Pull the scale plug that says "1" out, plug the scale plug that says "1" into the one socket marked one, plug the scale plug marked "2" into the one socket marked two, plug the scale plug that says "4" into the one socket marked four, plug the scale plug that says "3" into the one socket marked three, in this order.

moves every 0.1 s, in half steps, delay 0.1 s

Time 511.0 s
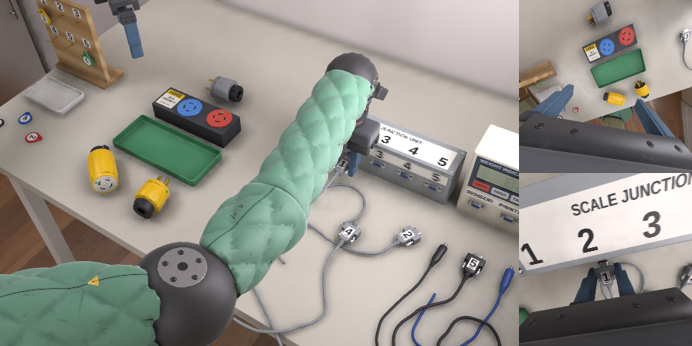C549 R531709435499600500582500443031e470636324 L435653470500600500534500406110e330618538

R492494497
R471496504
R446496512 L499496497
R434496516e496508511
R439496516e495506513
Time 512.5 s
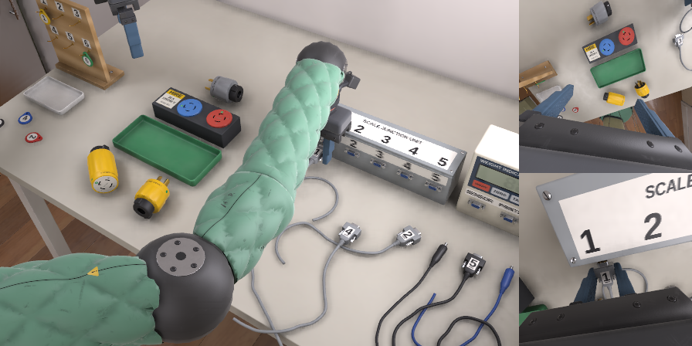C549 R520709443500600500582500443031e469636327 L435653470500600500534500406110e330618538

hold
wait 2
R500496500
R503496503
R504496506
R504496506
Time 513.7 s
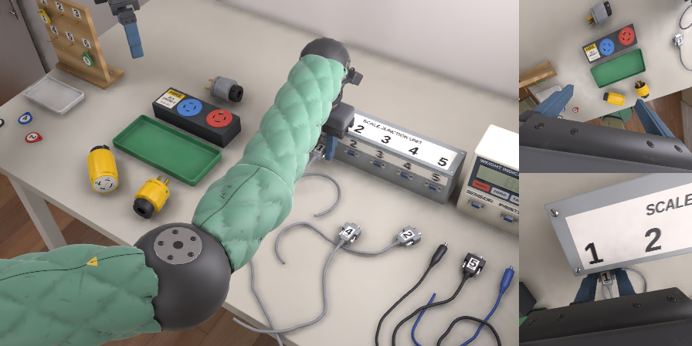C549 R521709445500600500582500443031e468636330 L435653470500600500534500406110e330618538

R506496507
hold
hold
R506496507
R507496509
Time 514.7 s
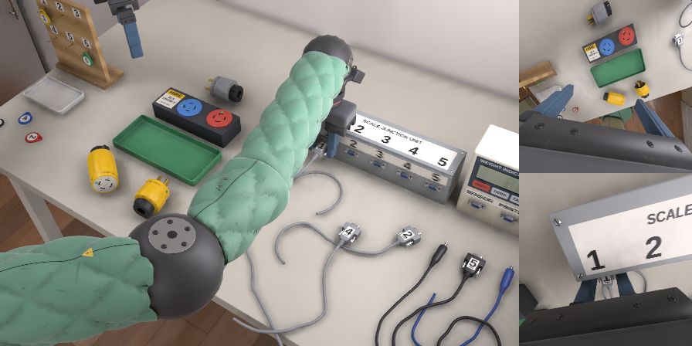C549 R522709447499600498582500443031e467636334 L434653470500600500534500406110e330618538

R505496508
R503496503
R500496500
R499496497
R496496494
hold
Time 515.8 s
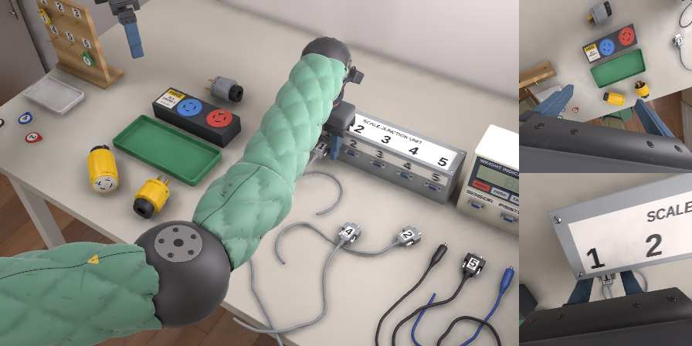C549 R522709446500600500582500443049e468637331 L435653470500600500534500406110e330618538

R498492495
R492472482e502490501
R490450464500502500500
R510454438500510500500
R537478418500518500500 L498496495
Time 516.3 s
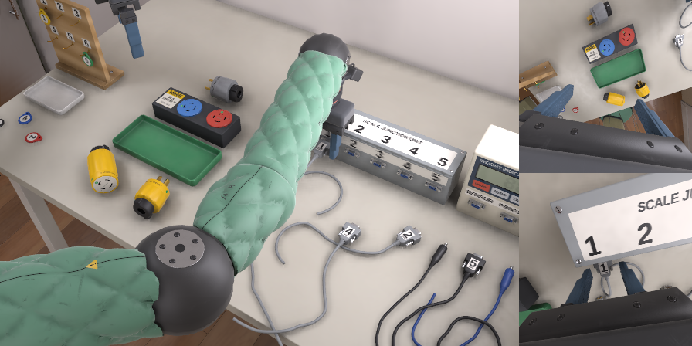C549 R521704443500600501582500443049e470633326 L435653470500600500534500406110e330618538

R559496409500524500500e509502458
R562502412500524500500
R565502411500524500500
R561504414500522500500
R562504412500524500500
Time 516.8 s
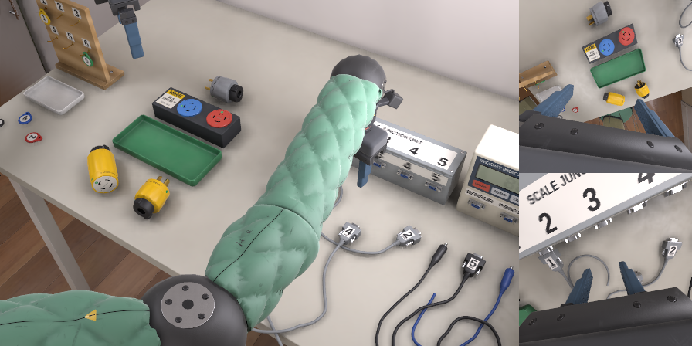C549 R534702422500600501570500428049e473632310 L435653470500600500534500406110e330618538

R559506413500524500500e501508479
R555512420500520500500e500508487
R549518431500518500500e498512495
R536520447500514500500
R525514460500510500500
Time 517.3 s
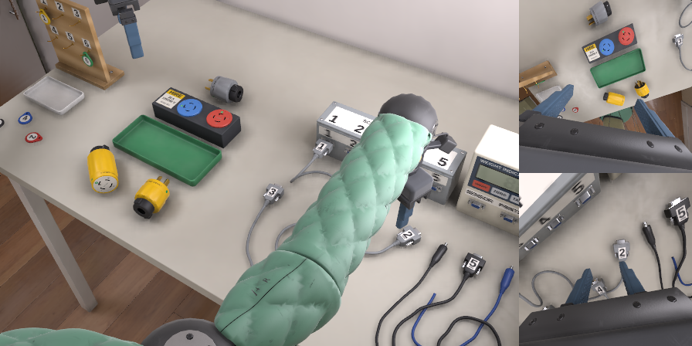C549 R549706401500600500554500416049e474633299 L435653470500600500534500406110e330618538

R513506477
R504502489501502498500
R499498496
hold
hold
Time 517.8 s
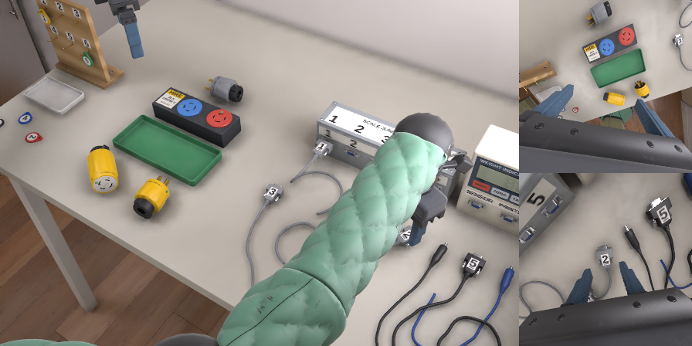C549 R553708396501600501550500414049e474635296 L435653470500600500534500406110e330618538

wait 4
R498498499
hold
hold
hold
R506514502500502500500
R513534505
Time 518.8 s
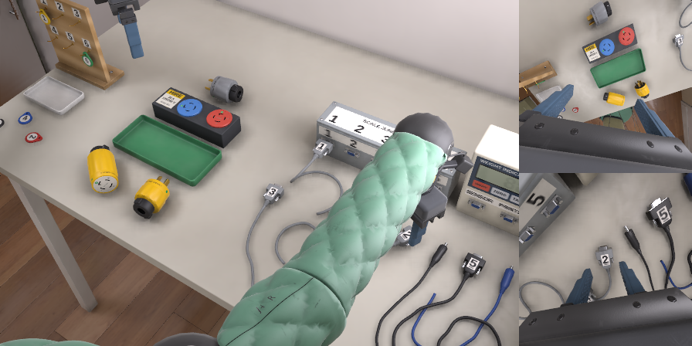C549 R553709396501600501550500414049e474635296 L435653470500600500534500406110e330618538

R514540507499502502500
R514528503
R506514500
hold
hold
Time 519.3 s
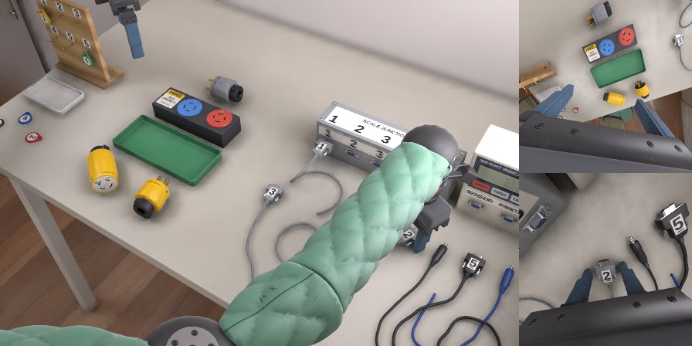C549 R557717398500600500549500413049e473639303 L435653470500600500534500406110e330618538

hold
R498498499500500500460
R498498499500500500460
R498498499500500500460
hold
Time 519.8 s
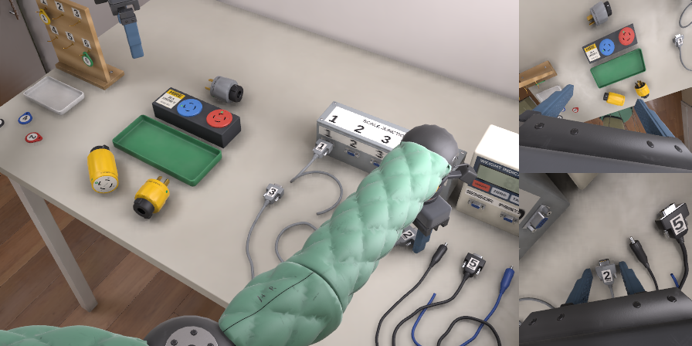C549 R557717398500600500549500413039e473639303 L435653470500600500534500406110e330618538

R497496497500500500468
hold
hold
R499496497
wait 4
R493496491501490498500
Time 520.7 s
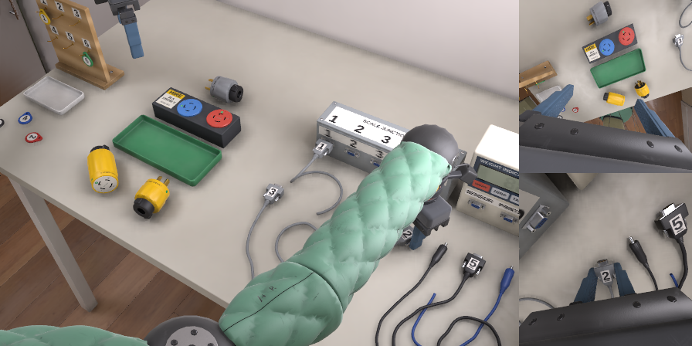C549 R557716398500600500549500413031e473639303 L435653470500600500534500406110e330618538

R487494484501478498500
R480494478500470500500
R479494477501468503500e500500494
R479494475500466500500
R479492477500464500500
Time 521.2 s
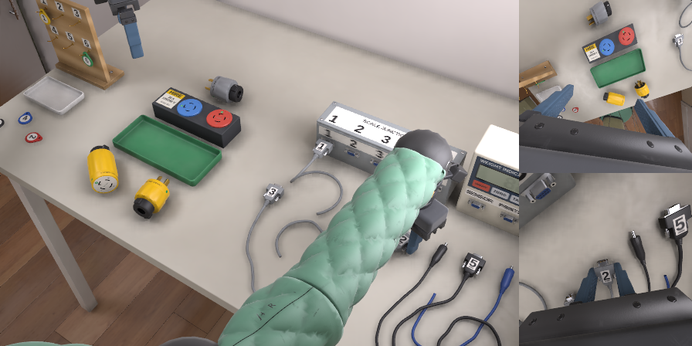C549 R554716394500600500565500424031e473639296 L435653470500600500534500406110e330618538

R477494475500464500500
R477494475499464502500
R479488475499464502500
R477480477500464500500
R475458480500466500500
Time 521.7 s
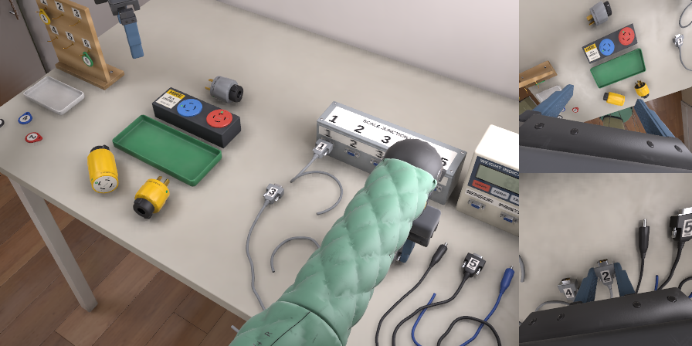C549 R548715388500600500586500449031e474637287 L435653470500600500534500406110e330618538

R473438486500468500500e504472489
R475422493500474500500
R479424494500480500500
R486452497
R497482497499496502500
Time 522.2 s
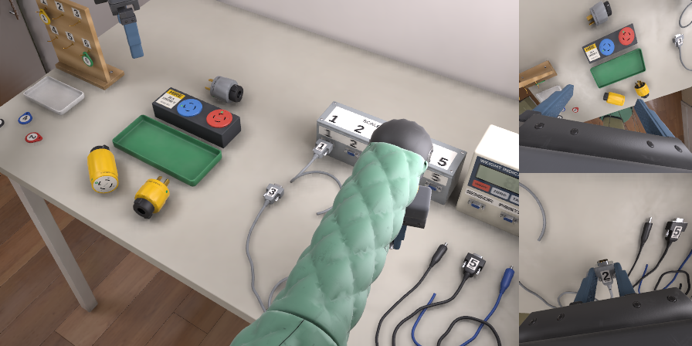C549 R542700386501600500596499472031e474630278 L434653470500600500534500406110e330618538

R499498497
hold
hold
hold
hold
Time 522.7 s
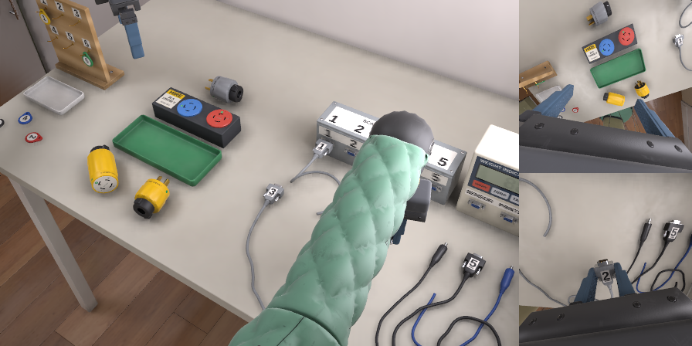C549 R542698385500600500597500474031e474629278 L435653470500600500534500406110e330618538

hold
hold
hold
hold
hold
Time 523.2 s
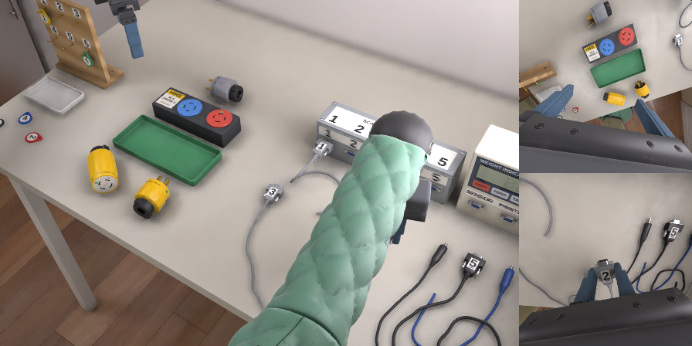C549 R542698385500600500597500474031e474629278 L435653470500600500534500406110e330618538

hold
hold
R516494521503500499500
R532490546504500499500
R541486562504500499500
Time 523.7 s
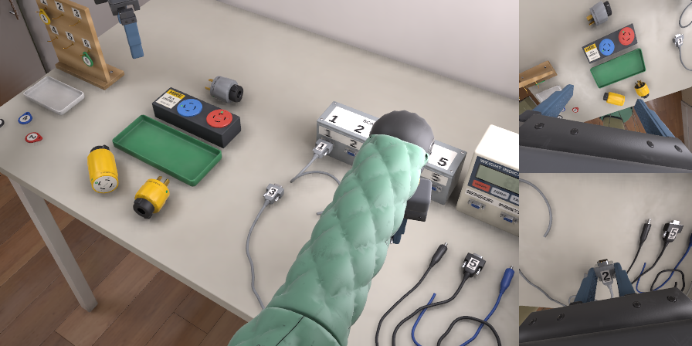C549 R543698387500600500597500474031e474629280 L435653470500600500534500406110e330618538

R541484562505500498500 L498498499
R539470557510500495500e501494585
R532454546513500494500
R524434532517500494500 L498494493
R513426522521500495500
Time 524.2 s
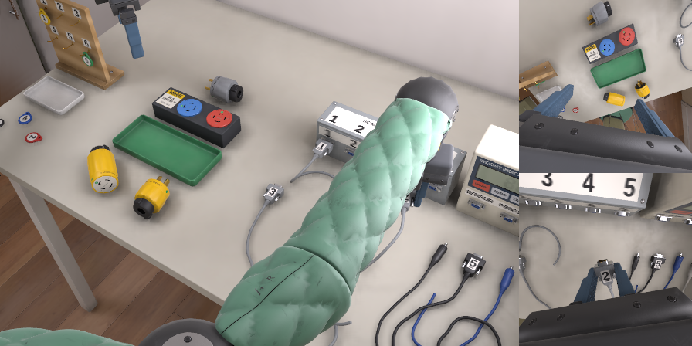C549 R554692402502600507597500474031e475627297 L435653470500600500534500406110e330618538

R509420512521500495500
R505420508521500495500
R506424507519500494500e499488496
R504430506519500494500e501486496
R501454503
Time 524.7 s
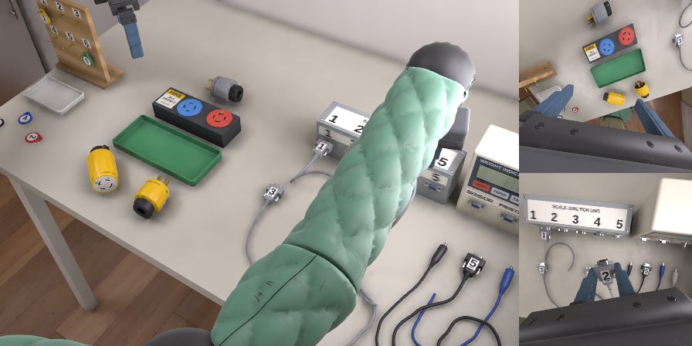C549 R557673407507597525597500474031e475623291 L435653470500600500534500406110e330618538

hold
L498496499
R499498497 L498496499
hold
hold
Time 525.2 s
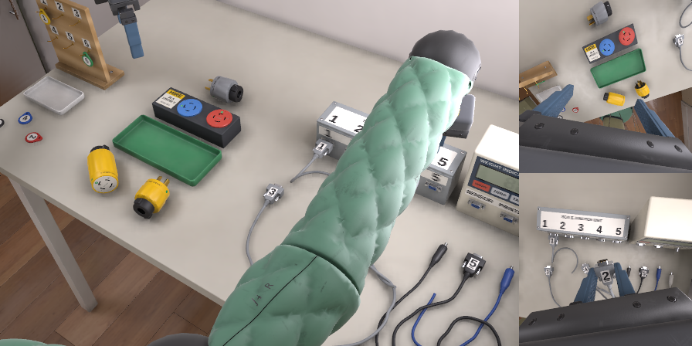C549 R557668407508595529597500474031e476621289 L435653470500600500534500406110e330618538

R492474510504504499500
R487454523507508498500
R483440530510510497500
R483442530510510497500
R485438531510510497500 L499498496
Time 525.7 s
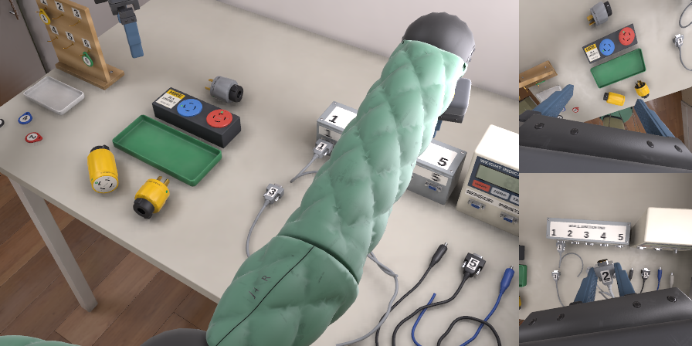C549 R555661412511594533595500470031e476619290 L434653470500600500534500406110e330618538

R485438531510510497500e503478533
R485442529507510498500
R485448524507508498500
R488466515
R495484502503502499500
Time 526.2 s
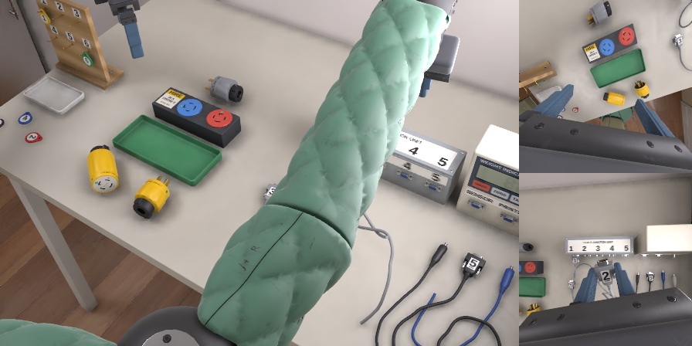C549 R552646420516591538592500462031e476613292 L435653470500600500534500406110e330618538

R499496496
hold
hold
hold
hold
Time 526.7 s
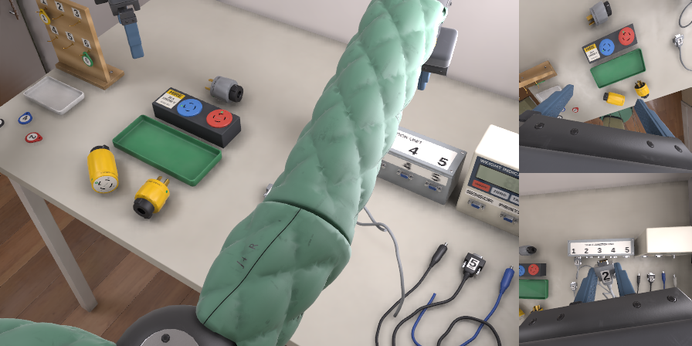C549 R551645421516591539592500461031e476613291 L435653470500600500534500406110e330618538

R467496486497500501500
R437498475495500502500
R418496463495500502500e500504464
R411496463494500504500e499500463
R406498461494500504500e499500463
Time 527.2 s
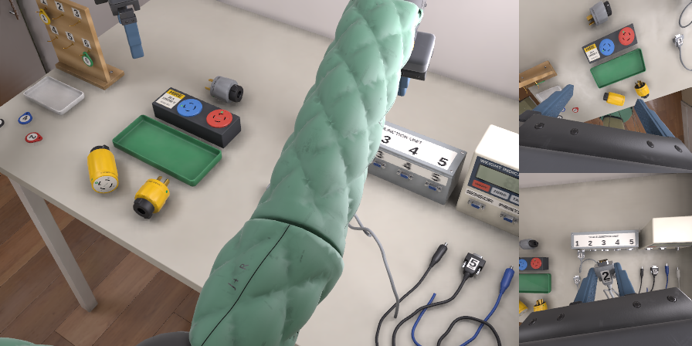C549 R541645417516592536592500461031e475613284 L435653470500600500534500406110e330618538

R407506464492498504500e497506467
R415520465492498505500e496514469
R424536468492500505500e497518478
R438550471494500504500e497524480
R448560474494500504500 L499496497
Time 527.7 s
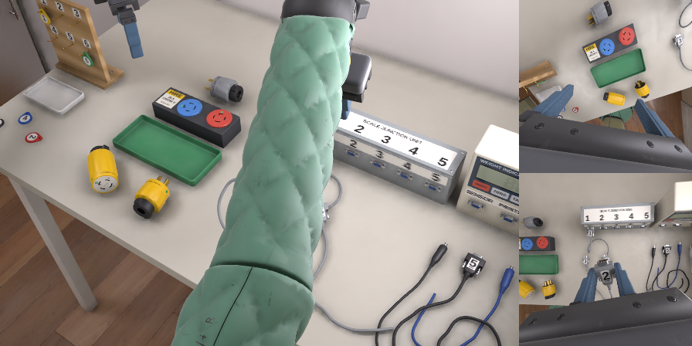C549 R519649408513594531592500461031e474613271 L435653470500600500534500406110e330618538

R455562477494500504500
R454562479492500504500
R457560478492500504500
R463552480495500502500
R475534487
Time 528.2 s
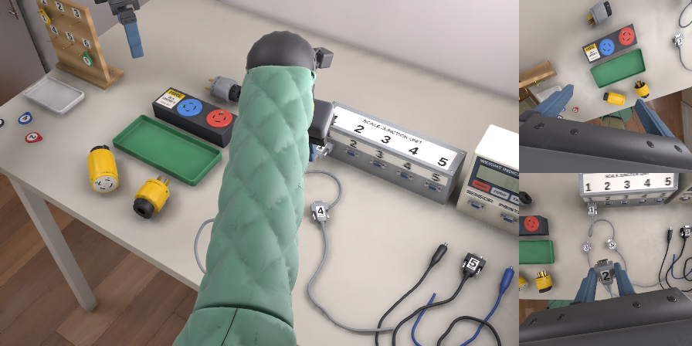C549 R507666403511596525592500460031e473619265 L435653470500600500534500406110e330618538

hold
hold
hold
hold
hold
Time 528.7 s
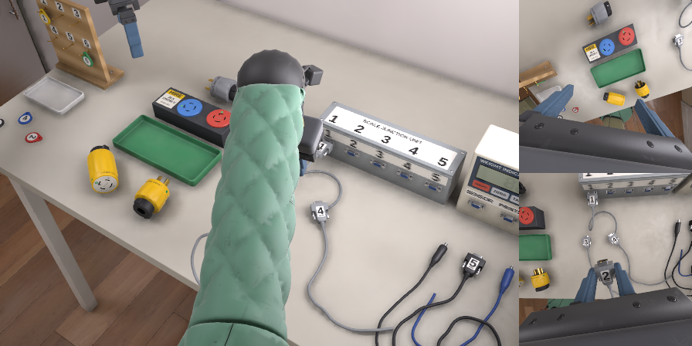C549 R504670401510597524592500460031e473622264 L435653470500600500534500406110e330618538

hold
hold
R520496522497500501500e509496546
R542498547495502502500e513494575
R557500570495504502500e516498608
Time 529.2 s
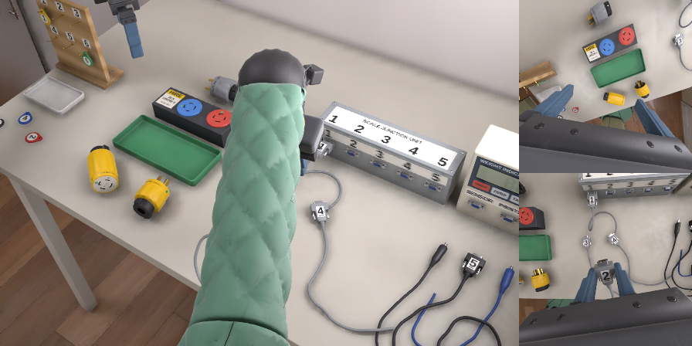C549 R506670403510597524592500461031e473621266 L434653470500600500534500406110e330618538

R564508575493506502500e511508615
R562528574490508503500e508512629
R550554561487512506500e501524624
R538580548485514507500e495536618
R527594536482514508500e490542614
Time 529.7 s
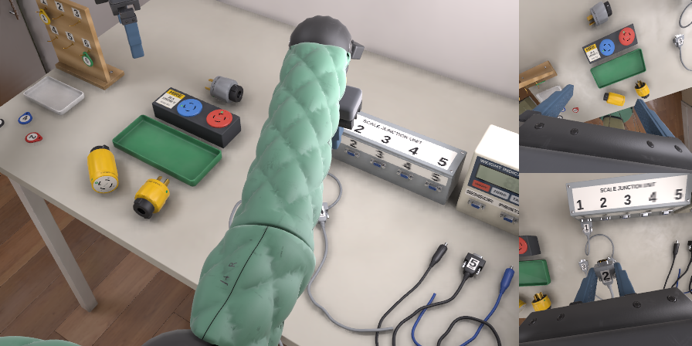C549 R521677421506599515589501455031e476621293 L435653470500600500534500406110e330618538

R520598527482514508500e486544608
R518596526485514507500 L499496496
R514586520490512505500
R510570514496508501500
R512546515498506499500
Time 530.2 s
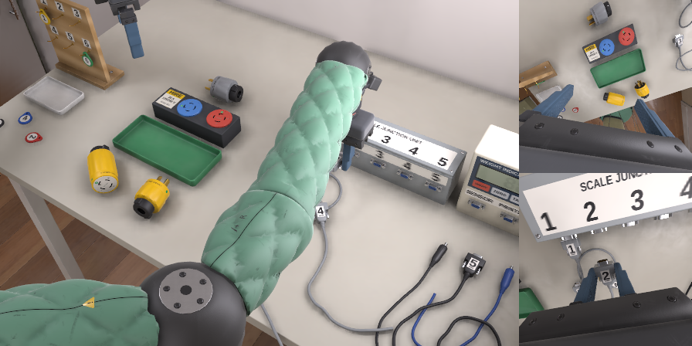C549 R527701430500600500583501445031e473631315 L435653470500600500534500406110e330618538

R515518518
R513504517 L497496497
R509500512
R506496507
R503496503
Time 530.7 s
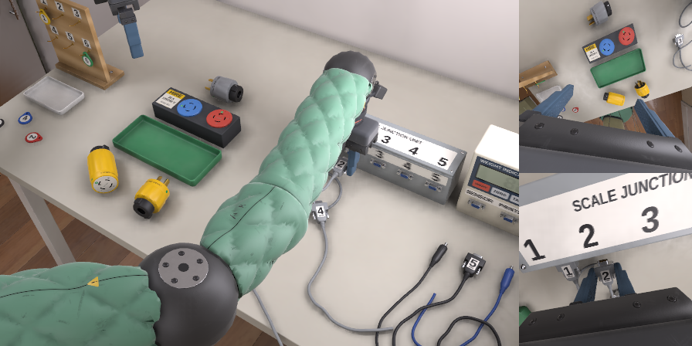C549 R531708434500600499582500442031e471635323 L434653470500600500534500406110e330618538

R499496502
hold
R499496497
hold
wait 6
R502496501
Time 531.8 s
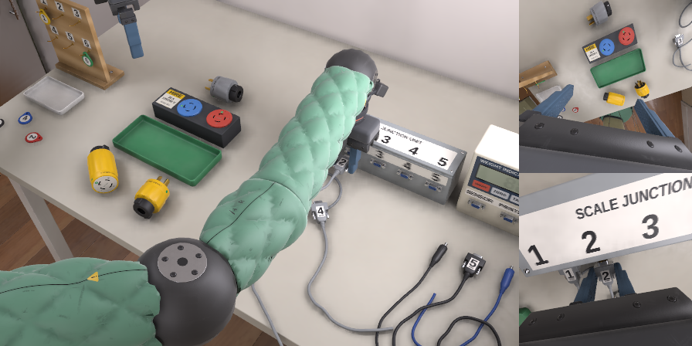C549 R531708435500600500582500442031e470635324 L435653470500600500534500406110e330618538

R504498506
R504498506
R502496505
R501496503
R501496503
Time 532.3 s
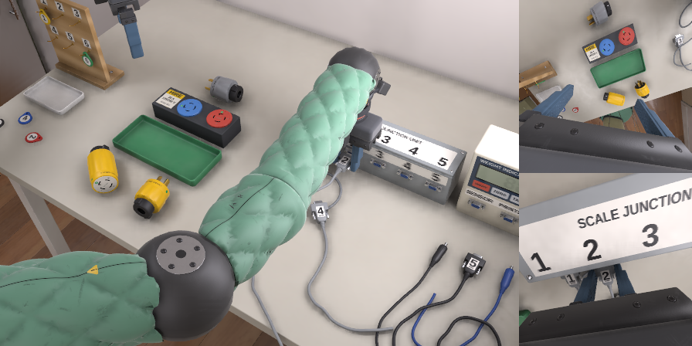C549 R532708437500600500582500442031e470635327 L435653470500600500534500406110e330618538

R501496503
R503496503
R504496506
R504496506
hold
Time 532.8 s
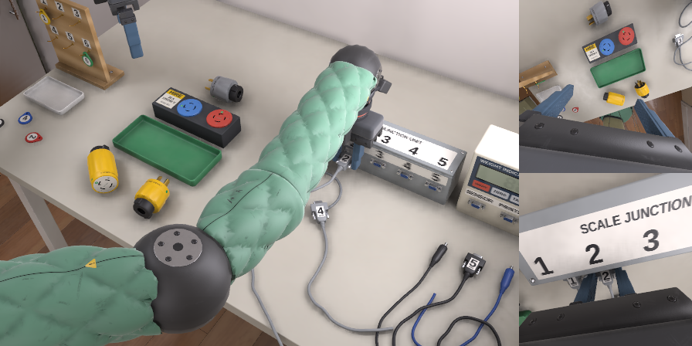C549 R533708438499600499582500442031e469635329 L434653470500600500534500406110e330618538

hold
hold
R506498507
R507498509
R509498512
R509498512
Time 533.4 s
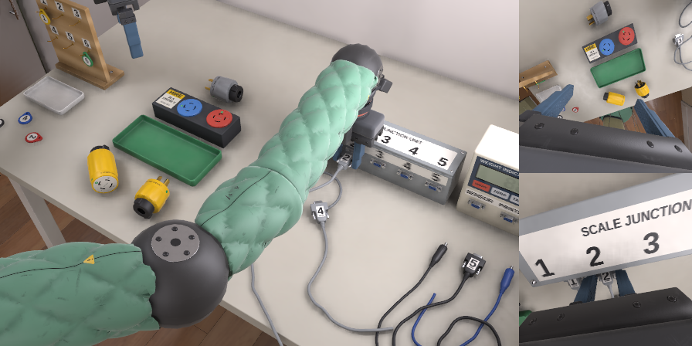C549 R533708438499600498582500443031e468635331 L434653470500600500534500406110e330618538

R507498509
R507496509
hold
R506496507
R503496503e493500512
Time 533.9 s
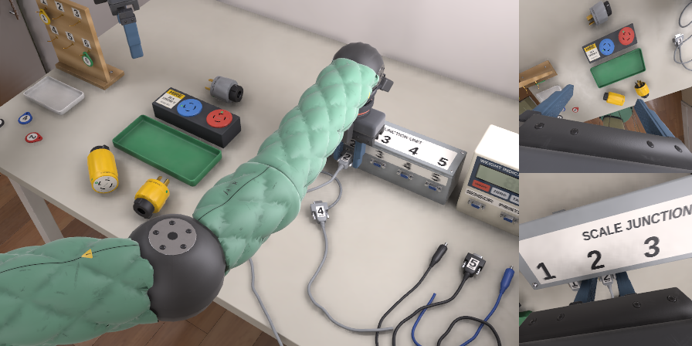C549 R534708439498600498582500443031e468635333 L434653470500600500534500406110e330618538

R501496498e496500505
R498496495
R496496494
R496496494503500499500
L498494495
